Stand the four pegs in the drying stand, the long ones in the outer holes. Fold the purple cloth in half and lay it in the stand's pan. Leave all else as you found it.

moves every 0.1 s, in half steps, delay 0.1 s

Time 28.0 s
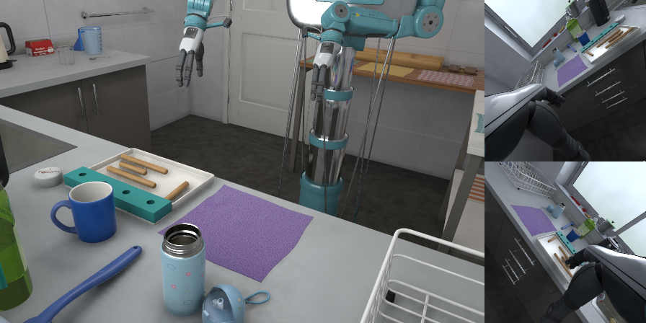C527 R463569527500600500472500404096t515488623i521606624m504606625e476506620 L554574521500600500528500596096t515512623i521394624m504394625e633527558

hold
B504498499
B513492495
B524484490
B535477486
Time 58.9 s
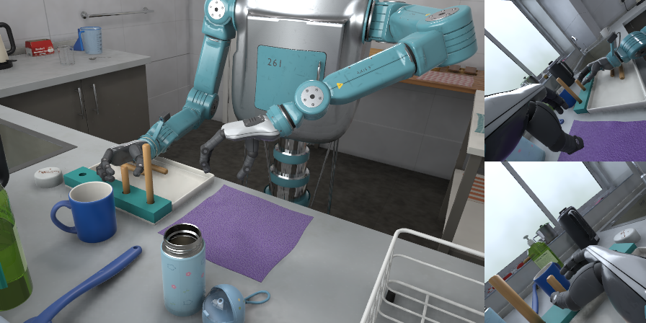C527 R434601440530513405405493469038t515520624i521573625m504573625e462598562 L490590426466594495593534516060t515491625i521415625m504416625e593523440

R491482544538482529500t500504500i500497500m500498500
R496484547548478536500t500506500i500495500m500496500e330396550
R498488548553476539500m500496500
R499494549556474543500t500502500i500499500m499500500
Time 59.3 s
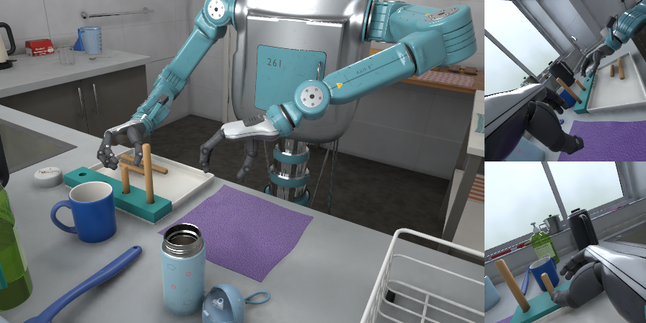C527 R433599451534550420413484453030t515525625i521569625m504570625e431579573 L490590426466594495593534516060t515491625i521415625m504416625e593523440

R502498549557474544500t501505499i500497500m500499500
R504502545558474542500t500501500i500499500m500498500
R505504541558474542500t500503499i500498500m500499500
R507508533557474541500t500498500i500501500m500498500
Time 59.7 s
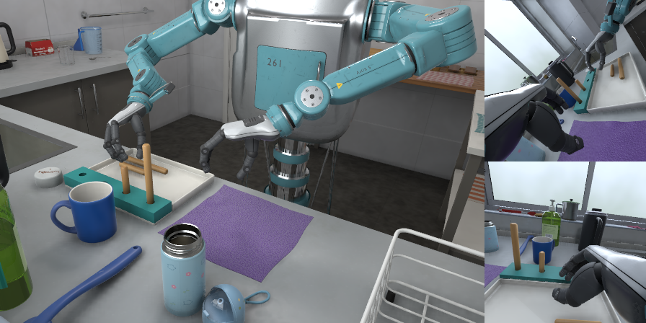C527 R433601462524586455429484431026t515527624i521567625m504569625e416559570 L490590426466594495593534516060t515491625i521415625m504416625e593523440

R510512525555474540500
R510514518550476537500i500501500
R508512510543480532500
R505508503533486523500
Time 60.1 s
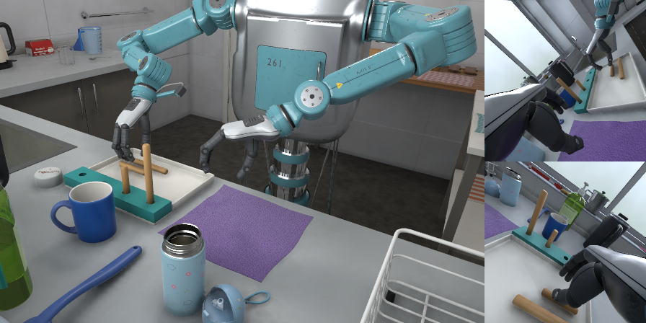C527 R434604467506599489444494418027t515526624i521568625m504568625e414557562 L490590426466594495593534516060t515491625i521415625m504416625e593523440

R503502499521490516500
R502502501
R500502500
R500504500
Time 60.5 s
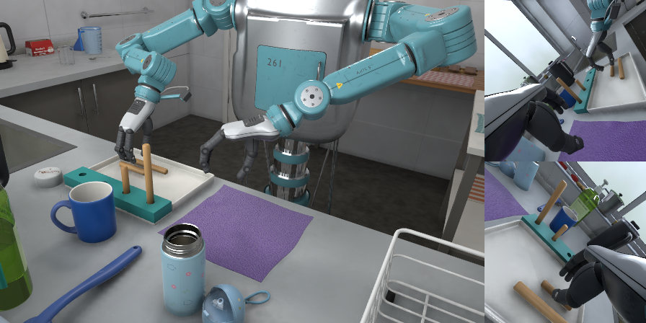C527 R434605468497600502449500414027t515526624i521568625m504568625e415558555 L490590426466594495593534516060t515491625i521415625m504416625e593523440

hold
hold
hold
R501510498
R500522496
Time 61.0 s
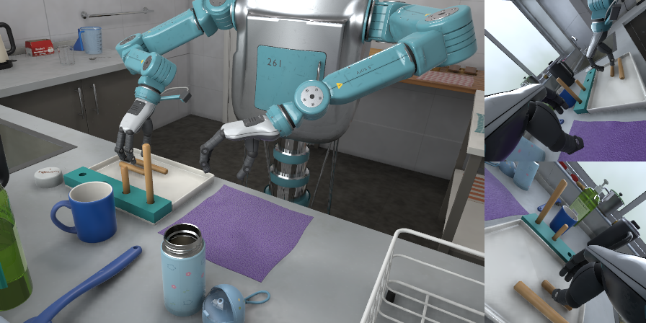C527 R434605468497600501449500414027t515526624i521568625m504568625e416559555 L490590426466594495593534516060t515491625i521415625m504416625e593523440

R500534496502500501500
R499540497t500502500i500498500m500498500
R500534500t500504500i500495500m500496500
R500524500m500496500
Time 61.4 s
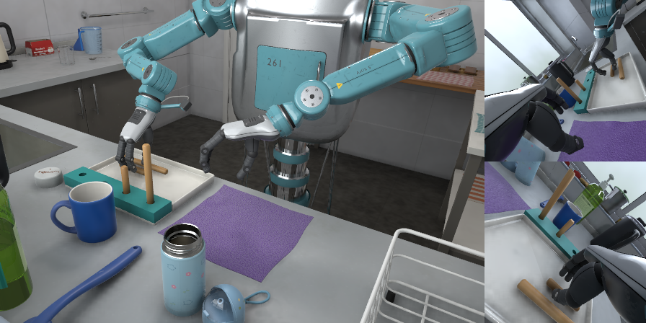C527 R434612468497600503449500414025t515527624i521567625m504567625e417562555 L490590426466594495593534516060t515491625i521415625m504416625e593523440

R500512500t500504500i500495500m500496500
Rt500503500i500495500m500496500
Rt500503500i500495500m500496500
Rt500503500i500494500m500495500
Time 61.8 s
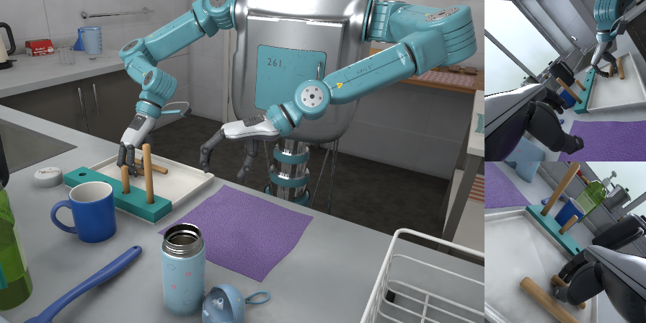C527 R434614467496600502449500414017t515531624i521563626m504562625e418562555 L490590426466594495593534516060t515491625i521415625m504416625e593523440

R501506503501500498500t500504500i500493499m500495500
Rt500499500i500492499m500499500
R501498503496502495500i500491499m500501500
R501490503490506489500t500503499i500495498m500498499
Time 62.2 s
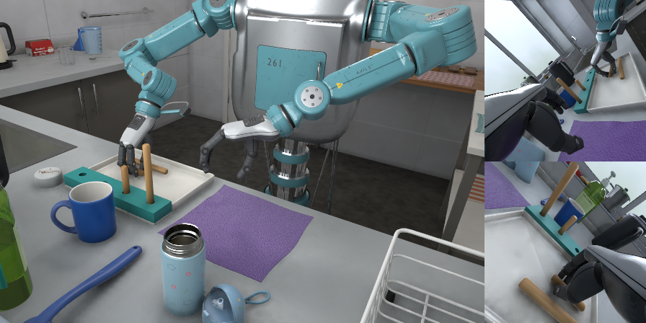C527 R434614467497600501449499414013t516531625i521559627m504559626e417562555 L490590426466594495593534516060t515491625i521415625m504416625e593523440

R494476498480512483500t501511498i499495498m500496499e488482530
R488466492470516476500t502517495i499494497m500495498
R483458486460518470500t502516495
R479454482456520465500i499491497m500495498
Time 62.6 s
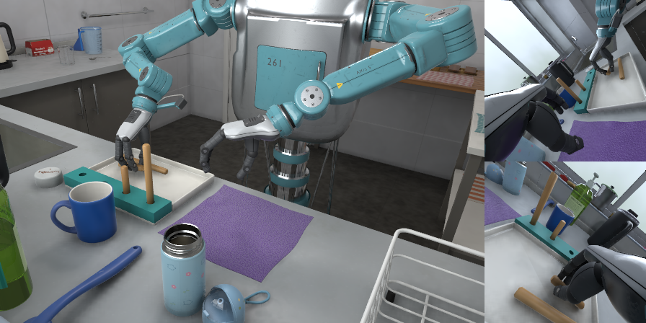C527 R433609466508599487442494419011t515532624i521558626m504558625e416559561 L490590426466594495593534516060t515491625i521415625m504416625e593523440

R473454476453524463500t501514496
R470458469453524463500t501513496
R470462464453524463500
R470466462453524463500
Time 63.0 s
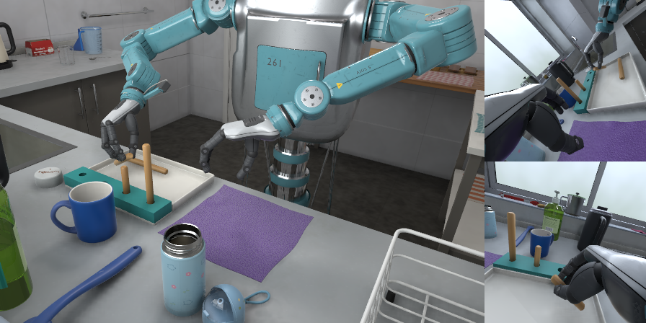C527 R429599460527584453427486433010t516533624i521558626m504558625e415558570 L490590426466594495593534516060t515491625i521415625m504416625e593523440

R473472461452524464500
R473478464452524464500
R477488469453524463500
R481494474453524463500
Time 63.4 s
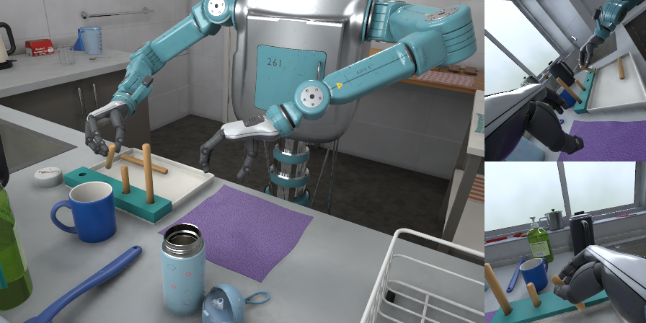C527 R422591450535548420412488454010t516533624i521558626m504558625e426574572 L490590426466594495593534516060t515491625i521415625m504416625e593523440

R486500481457522468500
R490504486463518472500
R495504492474514481500
R500502496484510488500
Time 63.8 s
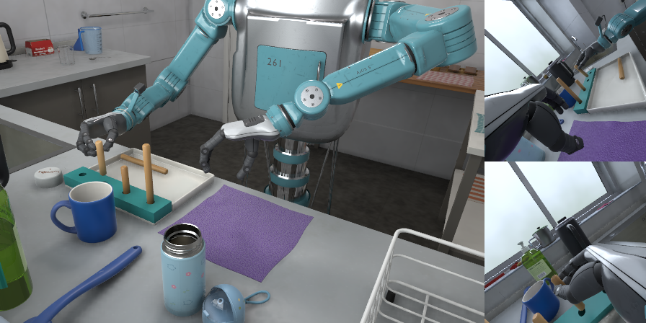C527 R419590445530515406405498469010t516533624i521558626m504558625e445590568 L490590426466594495593534516060t515491625i521415625m504416625e593523440

R501500498492506495500
R500504500497502498500
hold
R500502500
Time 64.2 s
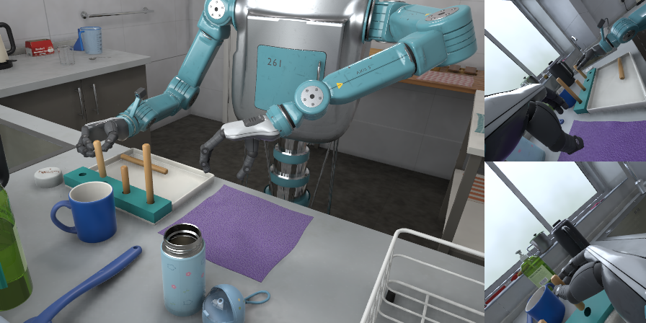C527 R419590445527508404404500472010t516533624i521558626m504558625e449592567 L490590426466594495593534516060t515491625i521415625m504416625e593523440

hold
hold
R500504500497500501500
R502510501493500503500t500513496m501494497
R501516503493500503500
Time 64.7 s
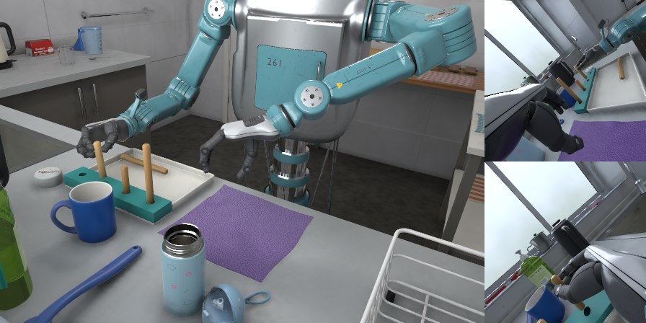C527 R419591445527507404404499472010t516533624i521558626m504558625e451593566 L490590426466594495593534516060t515491625i521415625m504416625e593523440

R501520503495500504500
R502522501496500502500
R502524501
R500526500
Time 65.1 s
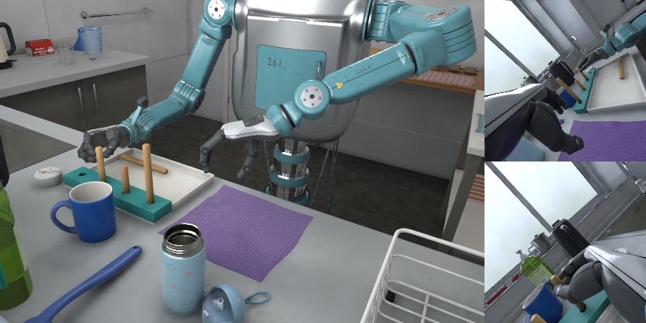C527 R419595446527505404404496472010t515533624i521558626m504558625e456595565 L490590426466594495593534516060t515491625i521415625m504416625e593523440

R500528500
R500526500
R500520500
hold
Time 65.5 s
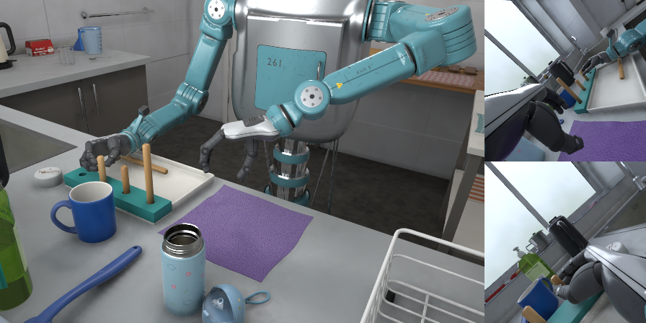C527 R419600446527504404404496472010t516533624i521558626m504558625e458596564 L490590426466594495593534516060t515491625i521415625m504416625e593523440

hold
hold
Rt499507498i500495498m500497499
R500504500t499500500i500499500m500499500
Rt500499500i500501500m500501500
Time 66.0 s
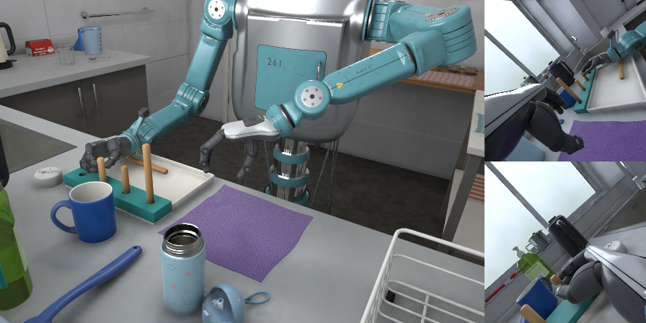C527 R419601446527504404404496472011t516532624i521559626m504558625e458596564 L490590427466594495593534516060t515491625i521415625m504416625e593523440

Rt500499500i500502500m500502500
R500500500t500499500i500503500m500503500
Rt500498500i500503500m500503500
R500498500t500492500i500510500m500509500
Rt500488500i500513499m500512500
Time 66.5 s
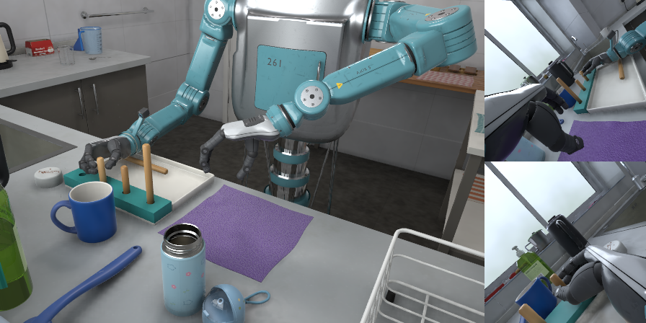C527 R419601446527505404404496472017t516530625i521562626m504562625e458596564 L490590426466594495593534516060t515491625i521415625m504416625e593523440

R500498504t500492500i500510499
R496498510502500501500
R494496520507498504500
R494492527511494509500
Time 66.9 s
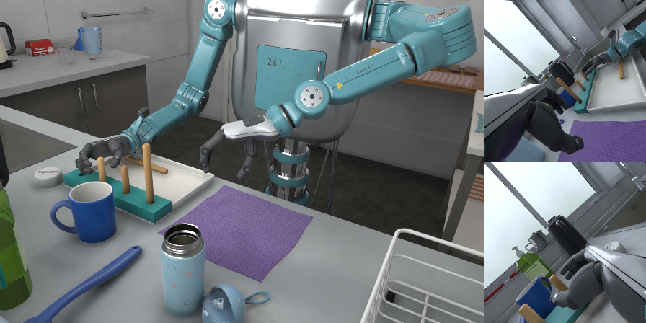C527 R419600447527506404404496472037t516521625i521573625m504573626e456595567 L490590426466594495593534516060t515491625i521415625m504416625e593523440

R497488534521490516500
R500484538533486523500e398436563
R507484540540482530500e376406561
R515488543544478535500t500502500i500498500m500498500e374382545
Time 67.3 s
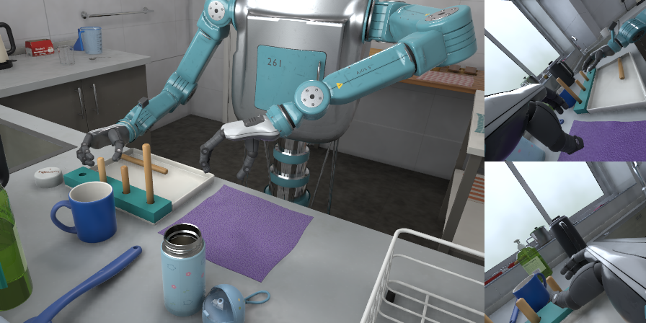C527 R419598455533527410408489463038t516521625i521573625m504573626e437583579 L490590427466594495593534516060t515491625i521415625m504416625e593523440

R524492544547476537500e387370528
R531494544550476537500
R535498542550478537500
R536502540550478537500
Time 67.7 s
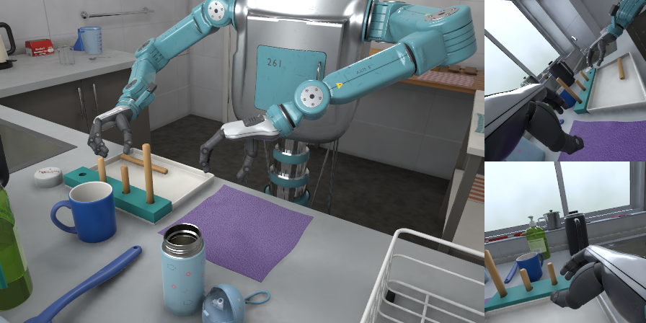C527 R425598465533565431419482444034t516522625i521572625m504571626e417557582 L490590426466594495593534516060t515491625i521415625m504416625e593523440

R537508538550478537500
R538510534550476537500
R536512525550476537500
R533514519550478537500
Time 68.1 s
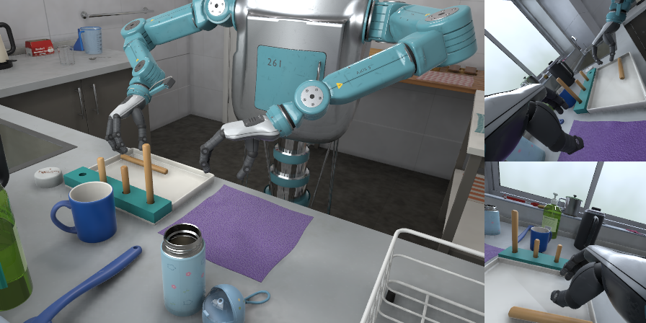C527 R432601473520591465434486426034t516523625i521571625m504571625e413551575 L490590426466594495593534516060t515491625i521415625m504416625e593523440

R526514512545480534500
R519512507537482528500
R512506503526486522500
R506502502517492514500
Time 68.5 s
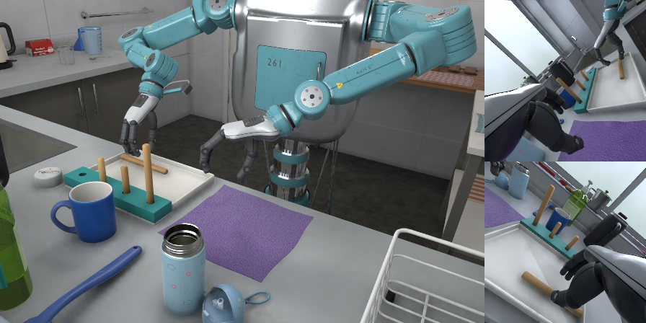C527 R437604477501600496447497415034t516523625i521571625m504571625e414557564 L490590426466594495593534516060t515491625i521415625m504416625e593523440

R503502499510496506500
R500504500
hold
hold
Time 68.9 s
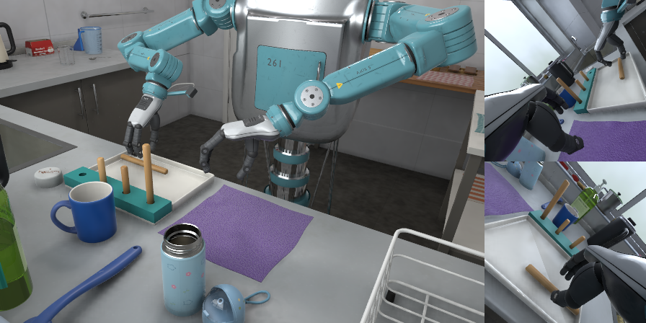C527 R437605477497600502449500414034t516523625i521571625m504571625e415558562 L490590426466594495593534516060t515491625i521415625m504416625e593523440

R498502499
hold
hold
hold
R501510498
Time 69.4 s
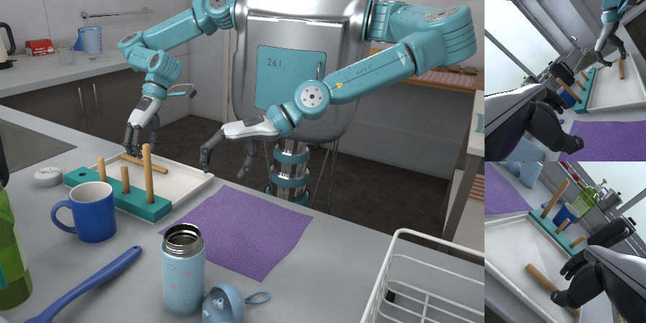C527 R437605477497600502449500414034t516523625i521571625m504571626e415558562 L490590426466594495593534516060t515491625i521415625m504416625e593523440

R501520498
R501532498
R501536498t499503500i500498500m500497500
R501532498498502499500t499505500i500496500m500495500
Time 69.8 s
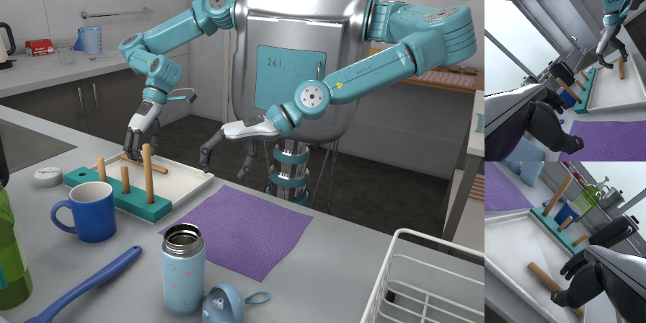C527 R437609477497600502449500414034t516523625i521571625m504571625e416560562 L490590426466594495593534516060t515491625i521415625m504416625e593523440

R500524500i500496500m500495500
R500512500t500505500i500496500m500494500
R500504500t500505500i500496500m500494500
Ri500496500m500494500
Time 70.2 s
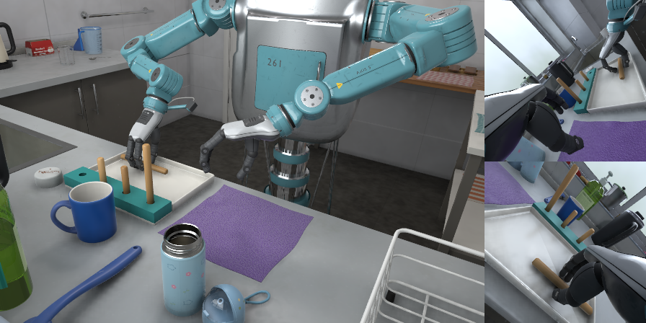C527 R437614477498600501449500414025t515527625i521567625m504565626e417562563 L490590427466594495593534516060t515491625i521415625m504416625e593523440

Rt501506500i500495500m500494500
Rt501507499i500495500m500494499
Rt501508499i500495500m500494499
Rt501509499i500495500m500495500
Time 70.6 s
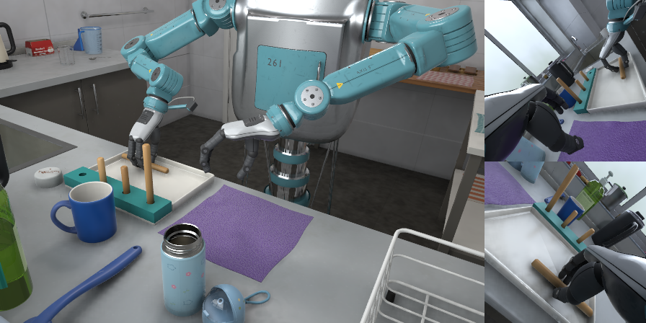C527 R437614477498600501449500414016t514528625i521561625m504557625e417562563 L490590427466594495593534516060t515491625i521415625m504416625e593523440

Rt501504499i500495500m500501500
R496494500494502498500i500495500m500501500
R491482499488506492500i500495500
R488464497477512483500t500507499i500497499m500497499
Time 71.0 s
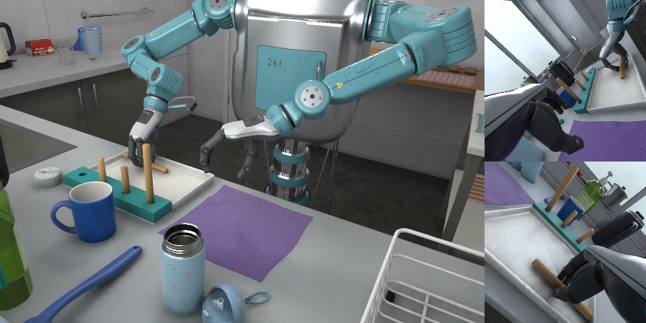C527 R437613477499600499448499415013t515530625i521557626m504557626e416561565 L490590426466594495593534516060t515491625i521415625m504416625e593523440

R482452495468516475500t500512497i500495497m500495498
R472444492460518470500t501517495i499492496m500494498
R464440486454522464500t501517495i499491496
R455444478453524463500
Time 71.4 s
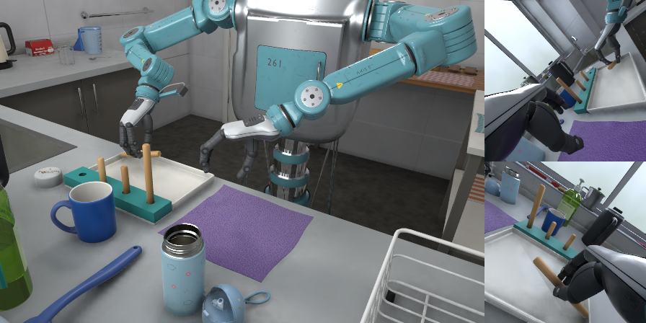C527 R433602474516595474437489423010t515531625i521556625m504556626e413551576 L490590426466594495593534516060t515491625i521415625m504416625e593523440

R448450474453524463500e495462537
R446456470451524462500e500480526
R443462466451524462500e509514520
R444472464451522462500e522552514
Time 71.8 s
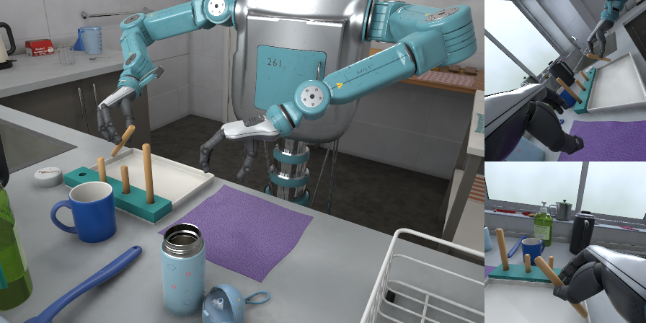C527 R422591467532573439421485441010t515531625i521556625m504556626e413548582 L490590426466594495593534516060t515491625i521415625m504416625e593523440

R444478464453524463500e540588509
R447484468453524463500e557610501
R450490470453524463500e571620489
R460498474458522469500e574610476
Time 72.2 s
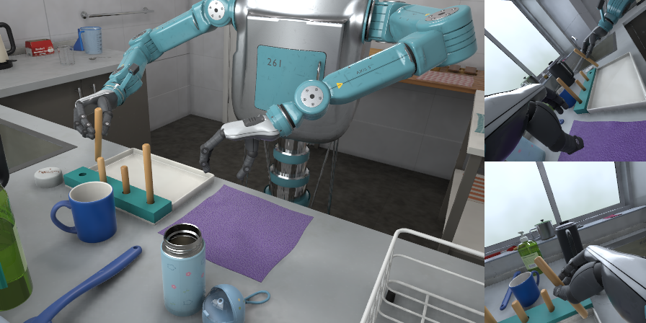C527 R411585459535537414409491459010t515531625i521556625m504556626e424568582 L490590426466594495593534516060t515491625i521415625m504416625e593523440

R466502478467518474500
R477500483476514482500
R486500489486508489500
R494500494492504495500
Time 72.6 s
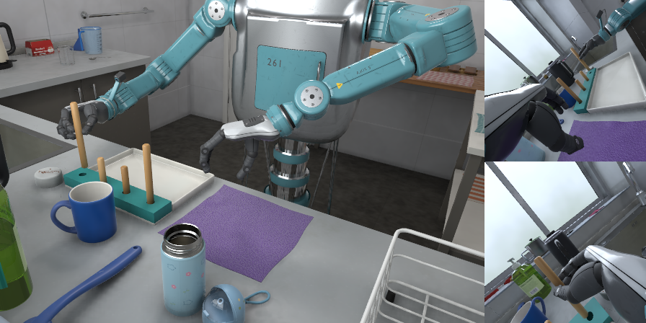C527 R404584455529511405404499471010t515531625i521556625m504556626e434581576 L490590426466594495593534516060t515491625i521415625m504416625e593523440

R497502498497502498500
hold
R500502500t500515496m500494497
hold
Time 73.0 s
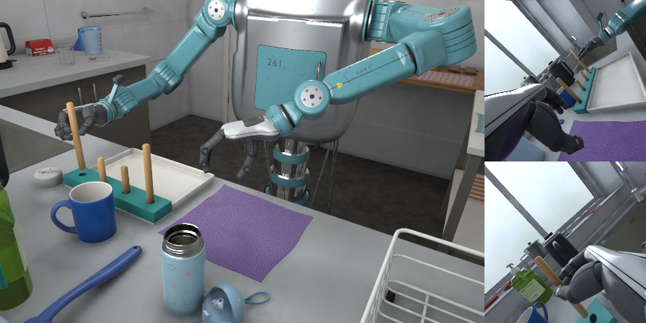C527 R403584455528509404404500472010t515531625i521556625m504556626e435582576 L490590426466594495593534516060t515491625i521415625m504416625e593523440

hold
hold
R500504500503500502500
R500508500506500506500
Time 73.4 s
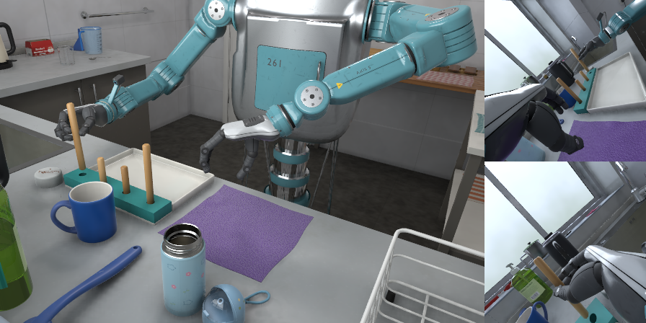C527 R403585455528509404404500472010t515531625i521556625m503556625e435582576 L490590426466594495593534516060t515491625i521415625m504416625e593523440

R502512501507500507500
R502518501506500506500
R502522501505500503500
R500524500
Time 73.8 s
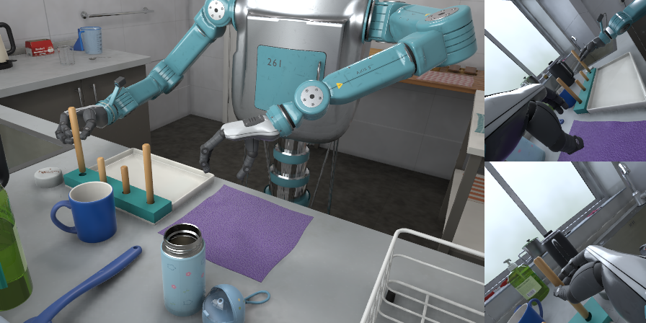C527 R404587455527514405404497472010t515531625i521556625m503556625e435582576 L490590426466594495593534516060t515491625i521415625m504416625e593523440

R500528500
R500530500
R500526500
R500520500t499516495m501494497
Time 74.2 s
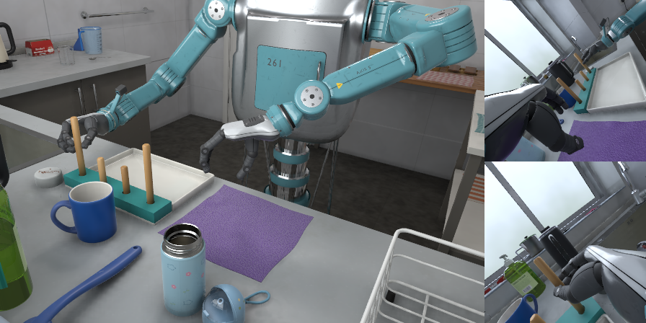C527 R404594455527515405404497472010t514531625i521556625m503556625e438585575 L490590426466594495593534516060t515491625i521415625m504416625e593523440

hold
hold
R500506500
hold
Rt499512497i500494498m500495498
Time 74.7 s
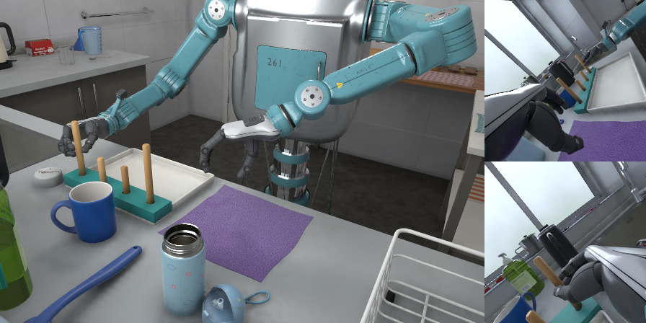C527 R404595455527515405404497472010t515531625i521556625m504556625e439585574 L490590427466594495593534516060t515491625i521415625m504416625e593523440

Rt500504499i500498499m500498499 L506504494501496498500
R500504500t500499500i500501500m500501500 L515506488503488495500
Rt500499500i500501500 L528512478505480492500
R500500500500500500500t499498500i500502500m500502500 L543518466507472485500
Rt500498500i500502500m500503500 L556526457509464482500e525508502
